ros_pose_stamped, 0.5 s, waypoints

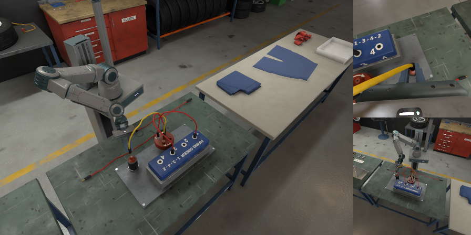R 483 -280 199, 50 -29 -82, -50 -87 1, 14. Base. Camera 1025 -706 1117, -36 60 -71, 84 55 4
pose: {position: {x: 0.4834, y: -0.2805, z: 0.1986}, orientation: {x: 0.921, y: -0.243, z: 0.292, w: 0.082}}
gripper: {position: 0.0143}
base: {forward: 0.0000, left: 0.0000, turn_left: 0.000}

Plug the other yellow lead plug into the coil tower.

pose: {position: {x: 0.4828, y: -0.2766, z: 0.1837}, orientation: {x: 0.921, y: -0.244, z: 0.291, w: 0.081}}
gripper: {position: 0.0000}
base: {forward: 0.0000, left: 0.0000, turn_left: -0.001}
